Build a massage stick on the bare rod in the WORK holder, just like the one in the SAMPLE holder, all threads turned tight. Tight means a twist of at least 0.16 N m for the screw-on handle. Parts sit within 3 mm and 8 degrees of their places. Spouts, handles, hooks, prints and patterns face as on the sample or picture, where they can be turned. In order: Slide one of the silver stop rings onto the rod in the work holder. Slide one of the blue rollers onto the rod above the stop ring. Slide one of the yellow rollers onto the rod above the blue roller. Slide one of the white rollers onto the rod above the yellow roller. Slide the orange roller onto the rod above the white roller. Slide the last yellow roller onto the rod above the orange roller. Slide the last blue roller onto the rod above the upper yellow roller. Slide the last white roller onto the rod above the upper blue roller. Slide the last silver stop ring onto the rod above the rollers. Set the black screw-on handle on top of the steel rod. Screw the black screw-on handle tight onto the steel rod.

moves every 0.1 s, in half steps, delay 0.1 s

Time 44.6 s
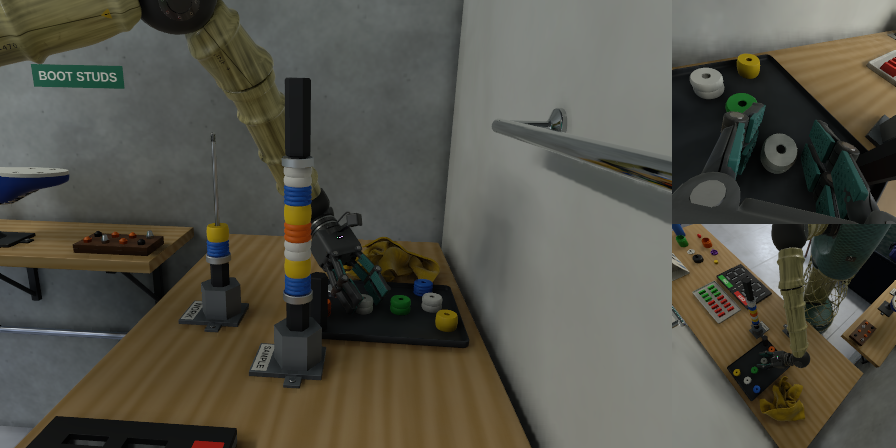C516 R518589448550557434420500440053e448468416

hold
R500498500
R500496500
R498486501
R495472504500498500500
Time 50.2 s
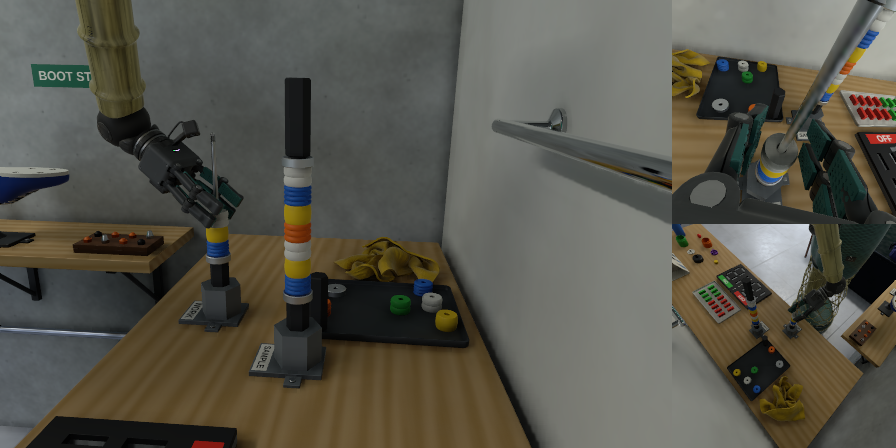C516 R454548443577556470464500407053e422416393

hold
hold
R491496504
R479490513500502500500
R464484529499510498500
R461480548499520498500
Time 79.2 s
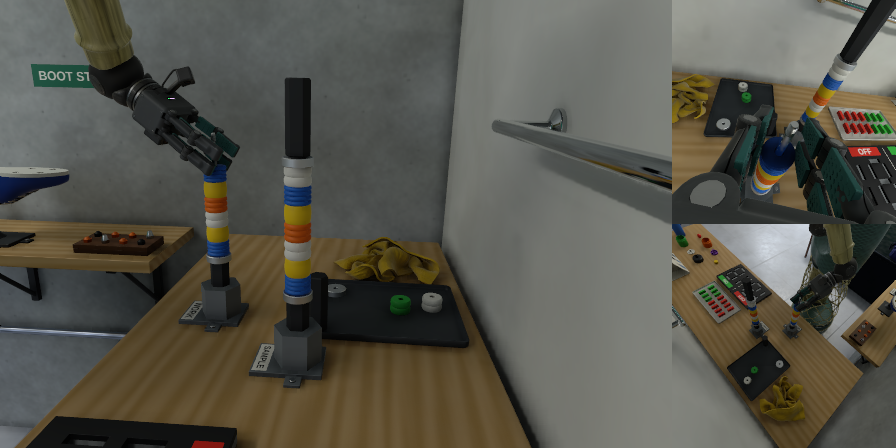C516 R454526443579554470464500407042e412405380

hold
hold
hold
R508492499
R518484497
R539470495
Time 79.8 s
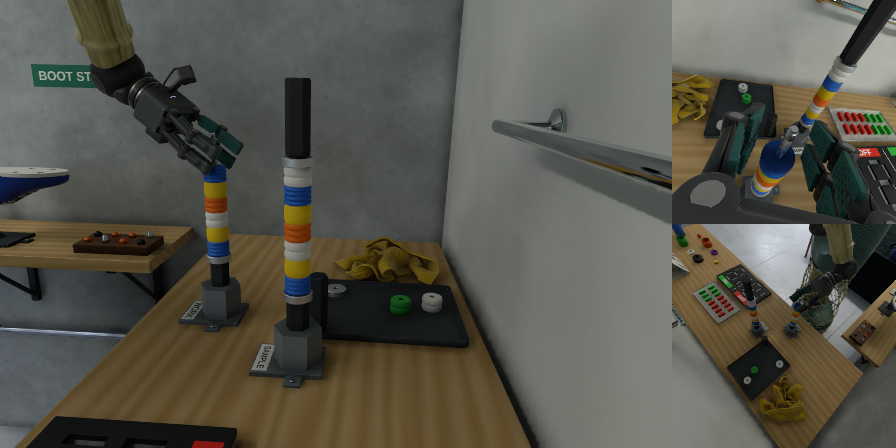C516 R455525443579554470464500407054e412405379

R557458497501500502500
R577456500
R590462505501500502500
R599482511
R602502514500500500500
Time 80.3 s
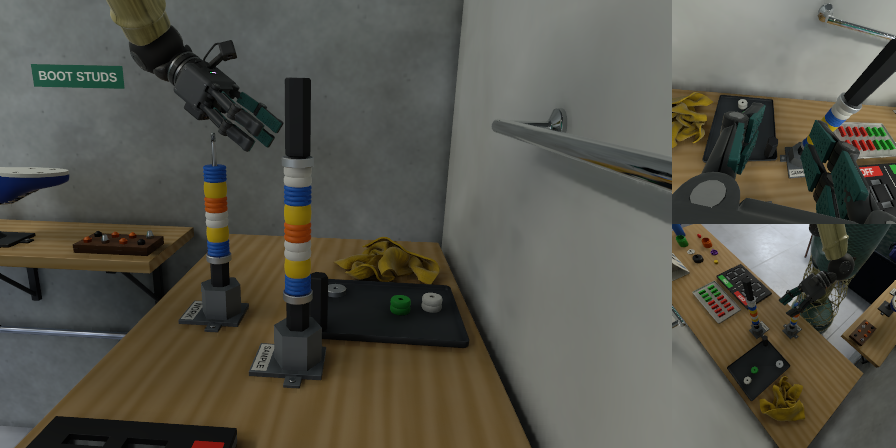C516 R474515443577556470464500407054e412406369

R600524514
R596538514499500498500
R591552512
R584562512500500496500
R582568511
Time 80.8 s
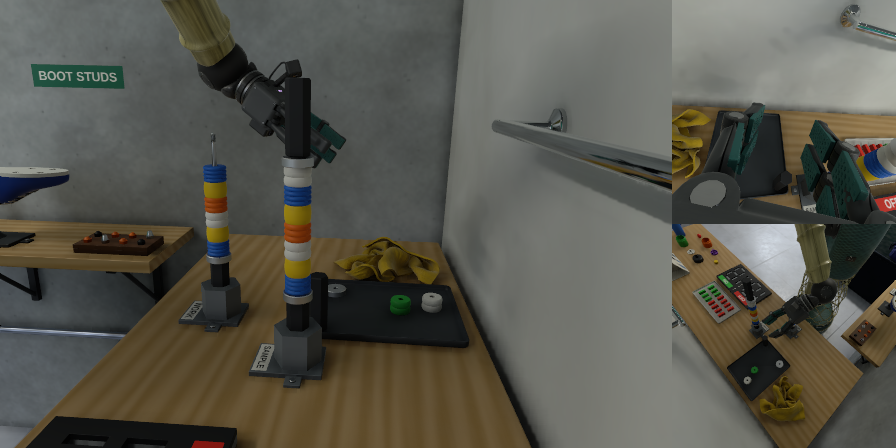C516 R500524446577555469463499407054e423415374

R579570514499500498500
R577572515
R573574516
R572576515502500499500
R572576515
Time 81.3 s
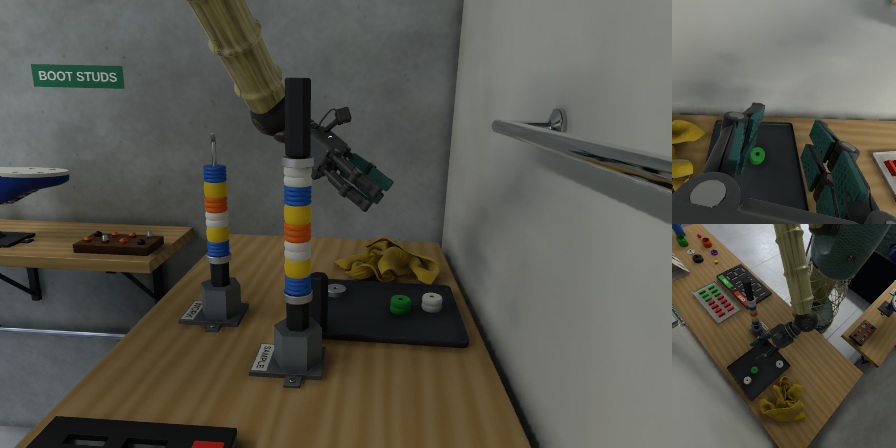C516 R522543449578554468462499407054e435430385

R573578516
R570578515500500500500
R568580514
R563580514
R554578511502500499500e525570542
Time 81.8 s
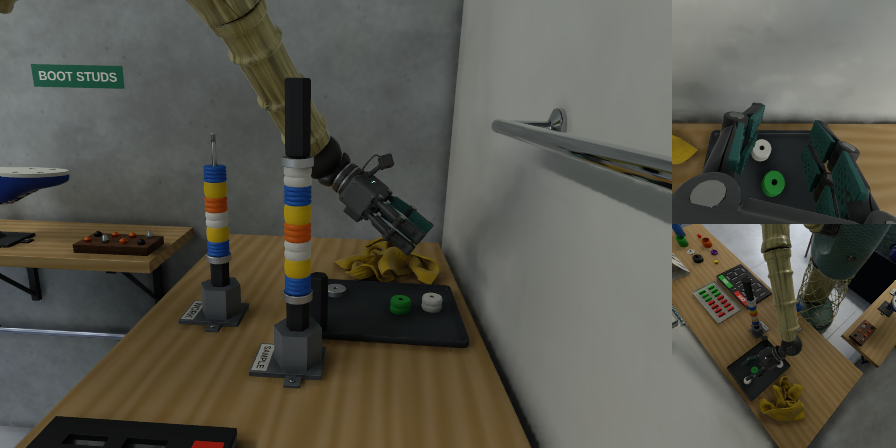C516 R542563452577555467461499408054e446449396

R541570505
R522554502
R509534501
R503516501
hold
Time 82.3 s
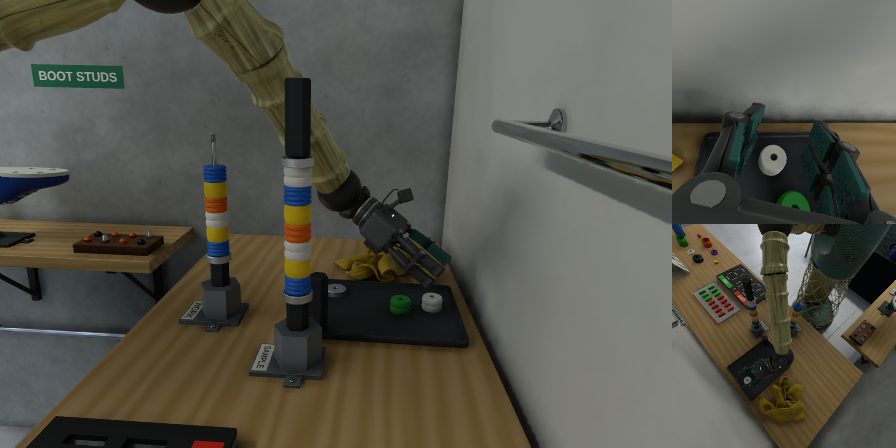C516 R550577453577555467461500408054e450463402

hold
hold
R501508497
R505520496
R509530494499502498500
R507530497
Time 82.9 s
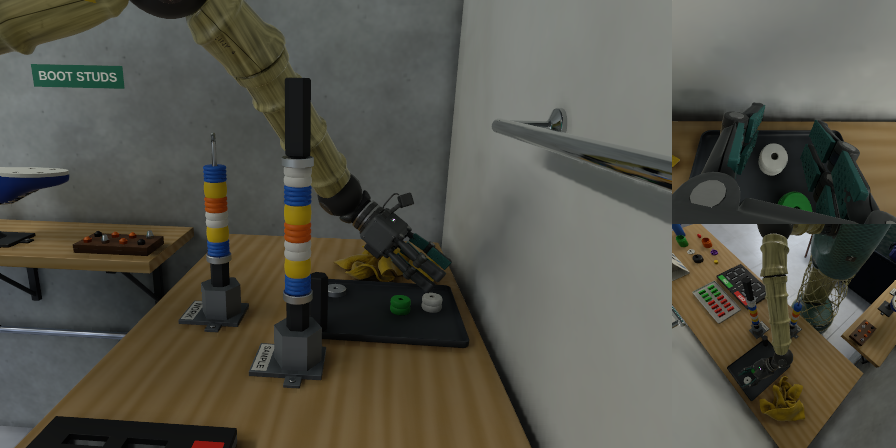C516 R550580452577555467461500408054e451466403

R504528499500500500500
R500520500
R500512500
R498508501
R498504501
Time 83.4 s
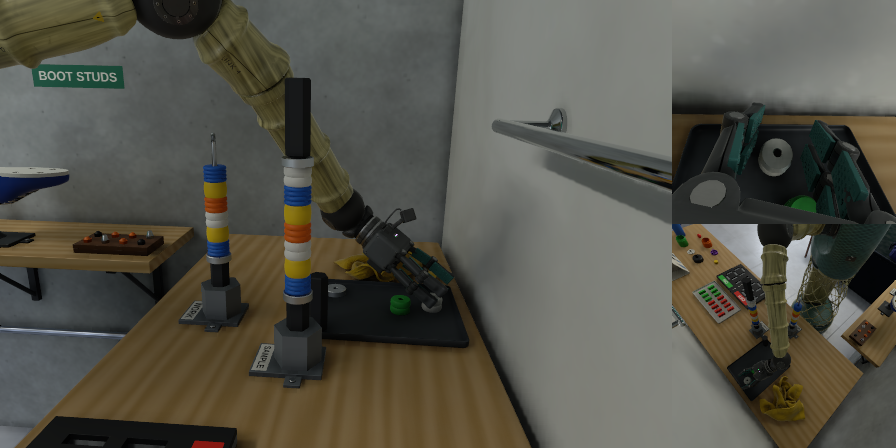C516 R552586452577554467461500408054e452471405

hold
R500498500500500500472
hold
hold
hold
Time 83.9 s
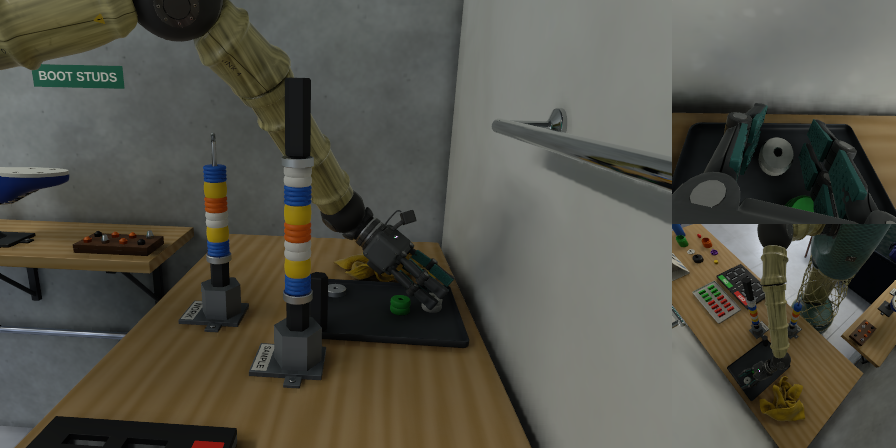C516 R552587452577554467461500408040e452471405

R498498501
R496488501
R494472502
R483448500
R470426499
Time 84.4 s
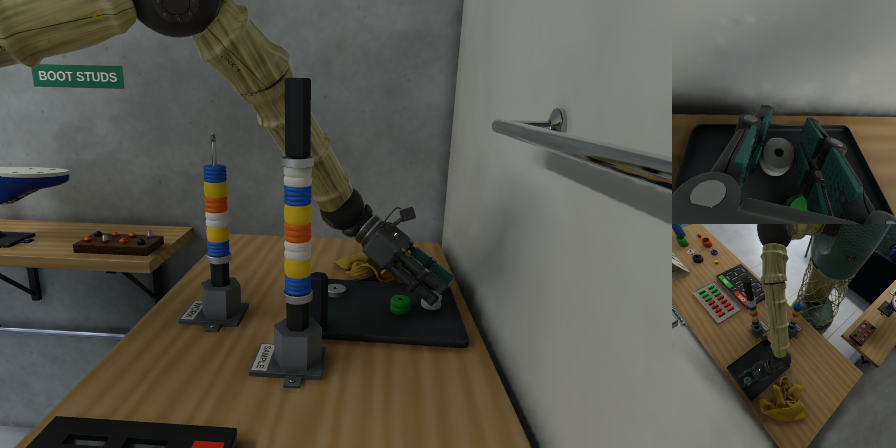C516 R551585452577554467461500408036e452469404

R454412497500498500500
R441410493e472416466
R435410489
R432412490
R429414489
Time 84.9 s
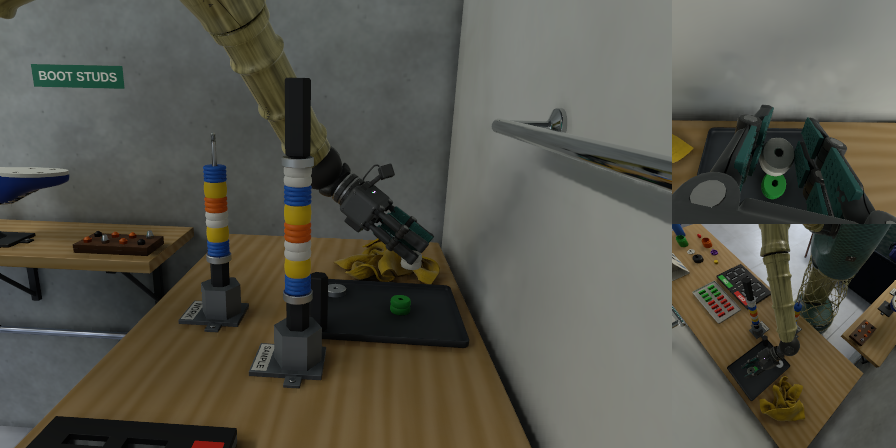C516 R539563450578554469462501407036e446449395

R428416487498500501500
R427416488
R425418489
R423420490
R422422488e451436468
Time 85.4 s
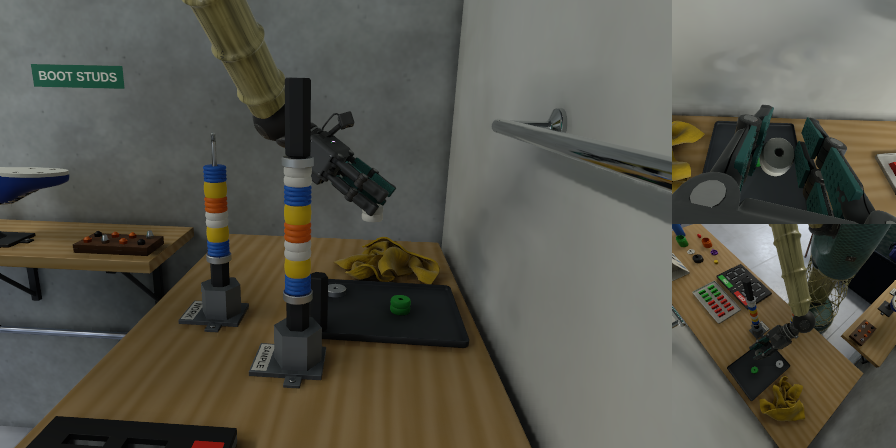C516 R519540448578554469463500407036e435430384

R420422488500500500500
R418422489
R416426490
R416430488
R412432489498500501500
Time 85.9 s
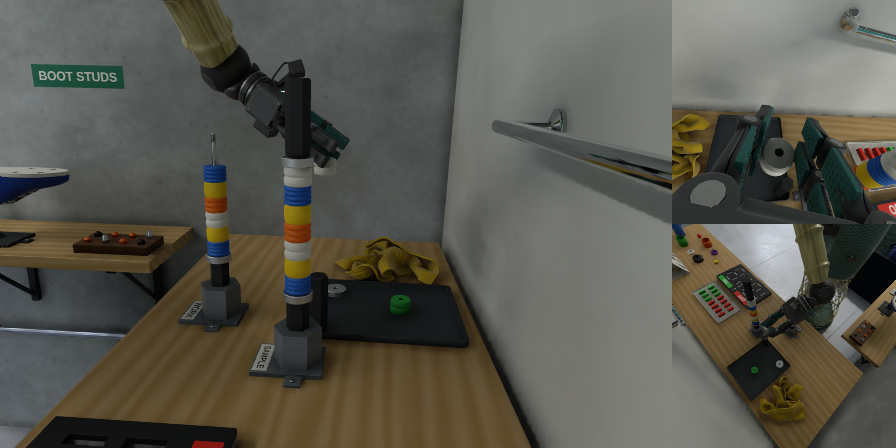C516 R498520445578554470463501407036e422414373

R410434490
R408438489
R406448490
R408466491
R417484492
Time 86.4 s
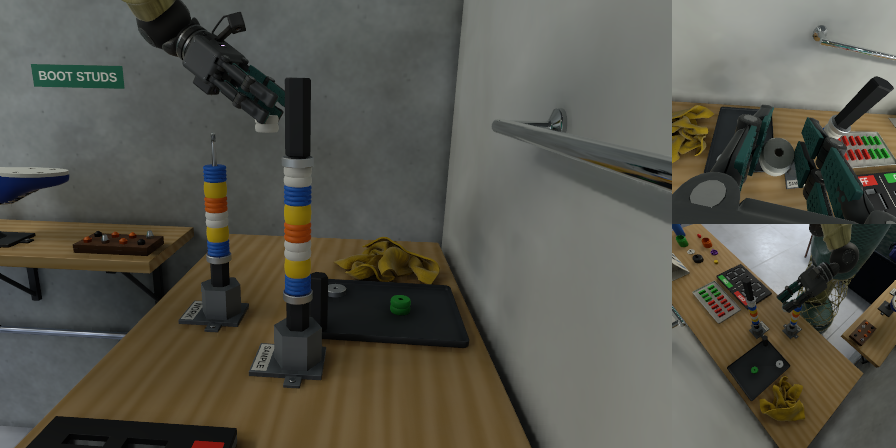C516 R474503442579554470464500407036e407402364

R439500494
R464508497
R485508500
hold
hold
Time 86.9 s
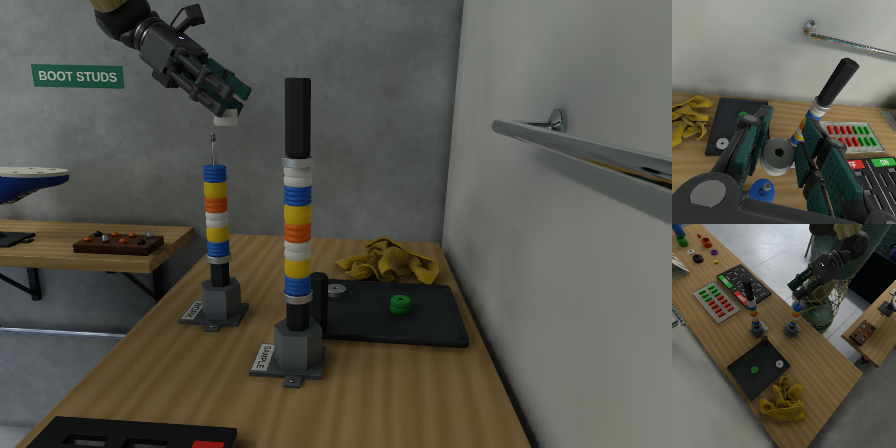C516 R460503441578554469463500407036e401398364

hold
R489500504
R480502508
R472504511
R474506510
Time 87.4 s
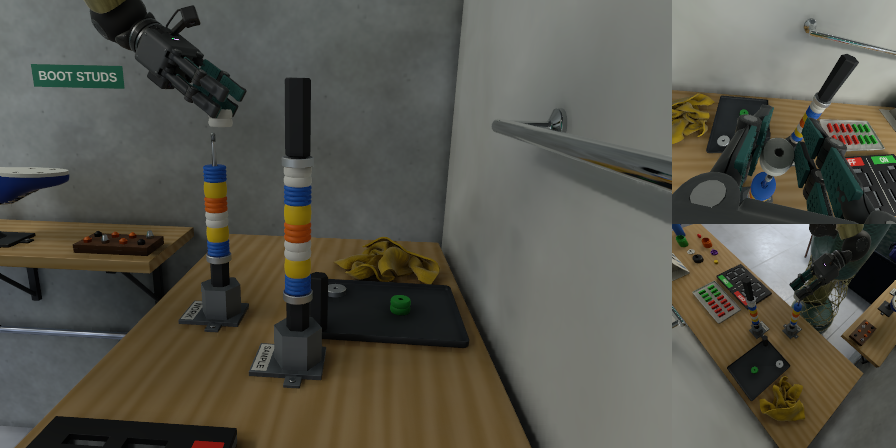C516 R457503442578554469463500407036e401398365

R483512507
R494516502
R498520501500498500500
R498522501
R498534501
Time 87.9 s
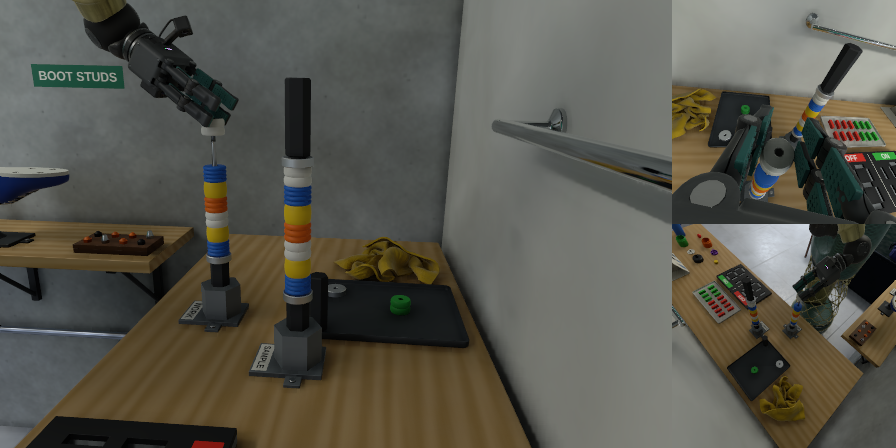C516 R454507443578554470464500407036e401398369

R500546500
R500550500
R503544501
R500528500
R497514499
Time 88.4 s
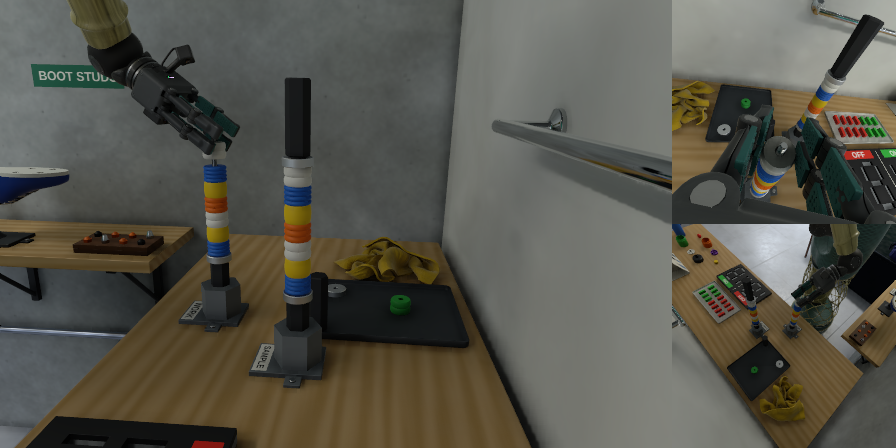C516 R454518443578554470464500407035e406401375

R498506501
R498502501500500500518
hold
R498498501
hold
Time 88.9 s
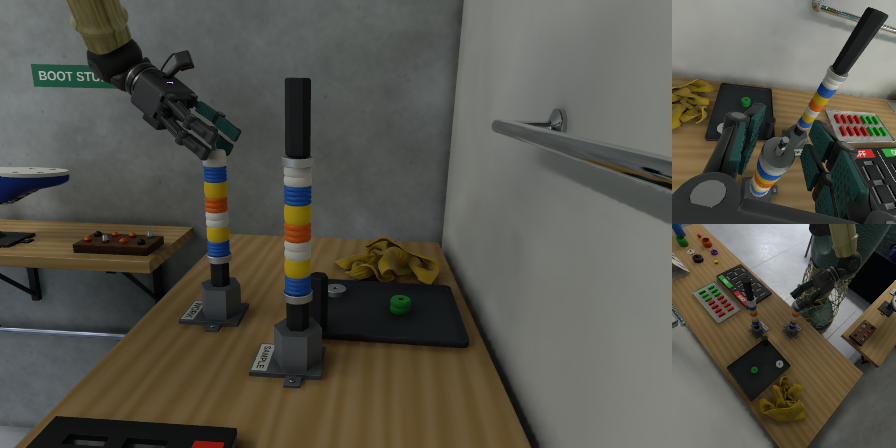C516 R454519443579554470464500407054e407402377

hold
hold
R511494500
R526486501
R551478504501502502500
R572474508501502504500
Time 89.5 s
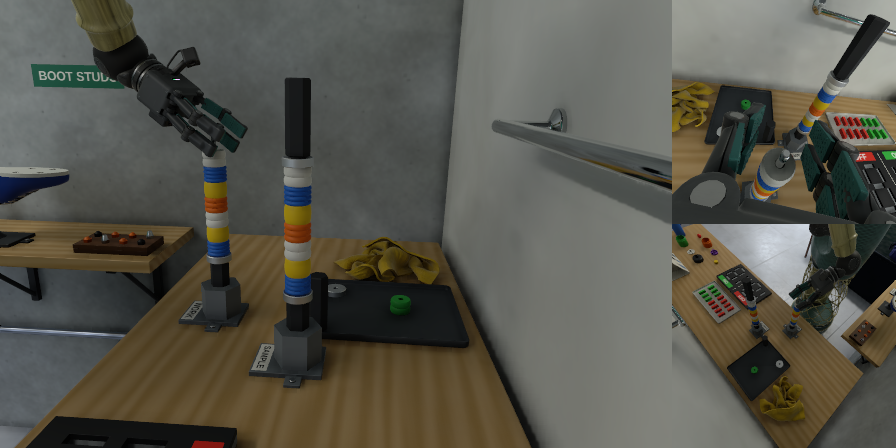C516 R458518443578554470464500407054e408402375

R586494518502504506500
R591520529501508504500
R581552541500512500500
R565572550499512496500
R551586549498512494500
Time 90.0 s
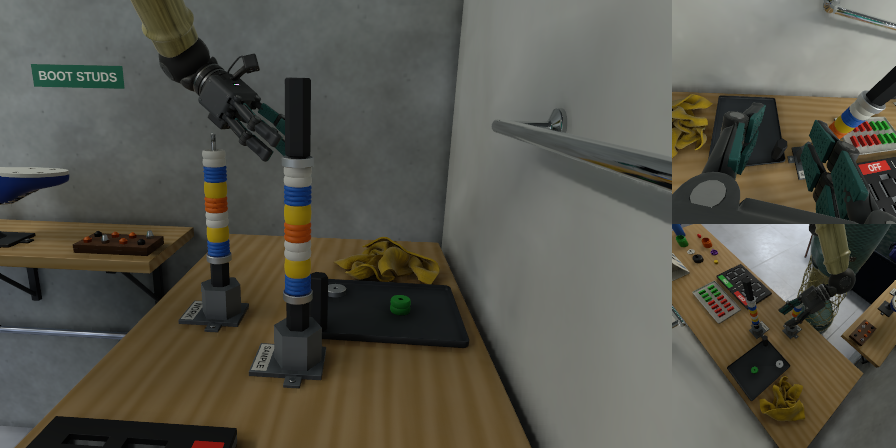C516 R480522450574557464457499410054e416409380

R545590544499512496500
R543596543501510497500
R538598543502510499500
R538600541500510500500
R537600539500508500500
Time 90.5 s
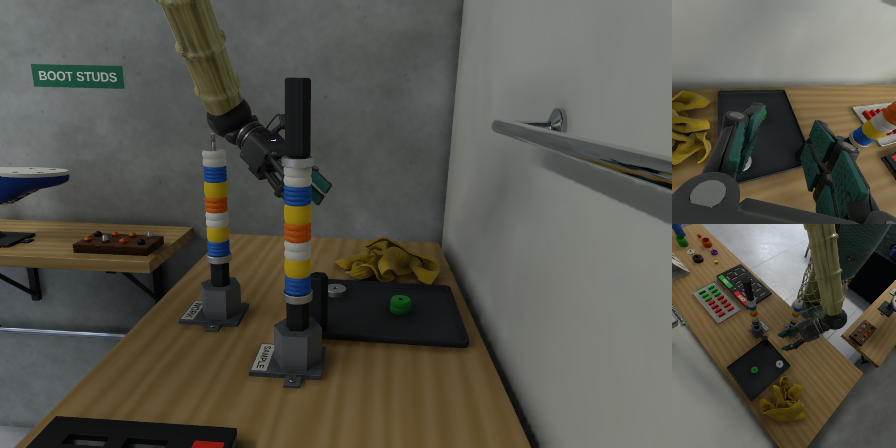C516 R493547461570555455447500415054e429426404

R535600535503508501500
R533600530503508501500
R530596521503508501500
R524586512503506501500
R517562504502504499500
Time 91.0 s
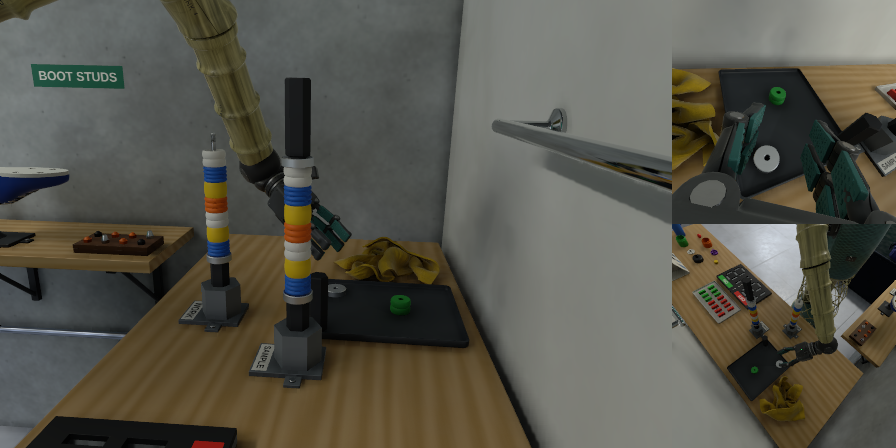C516 R502573469566556450440500420054e438449420

R508538499
R501518497
hold
hold
hold
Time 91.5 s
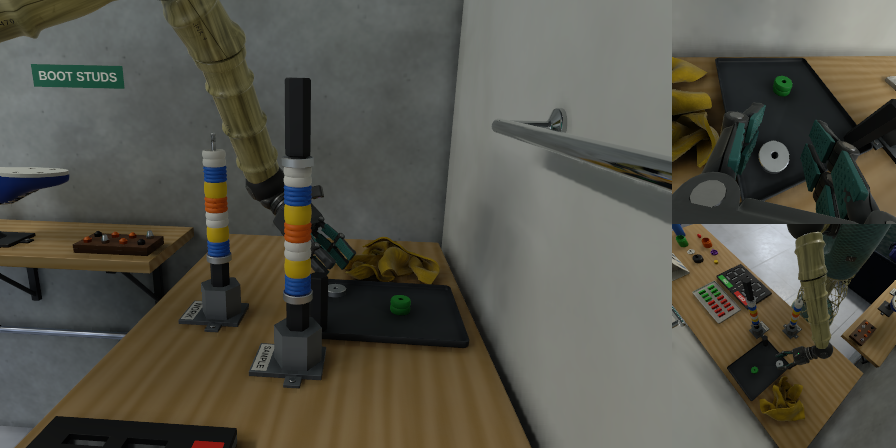C516 R504580469565556450439500421054e441456424

R504508499
R507520495498500501500
R508530493
R507532495501500502500
R503526497
R502520499
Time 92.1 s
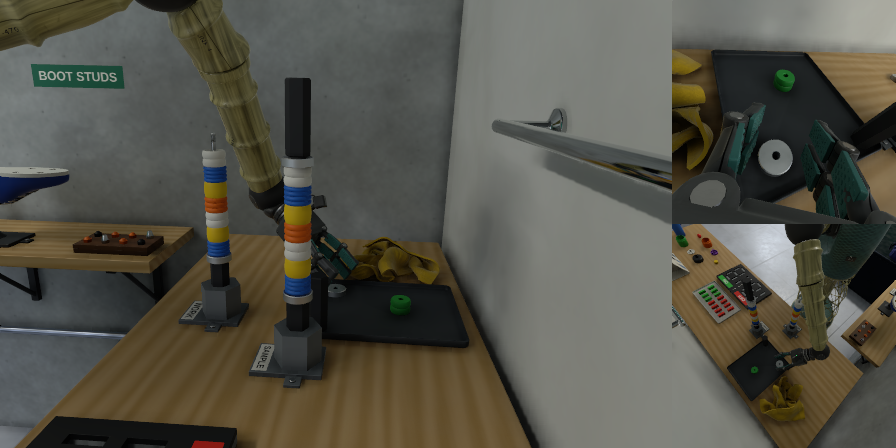C516 R505586467565557449439499421054e442461424

R500514500
R500510500
hold
hold
R498498501500500500477
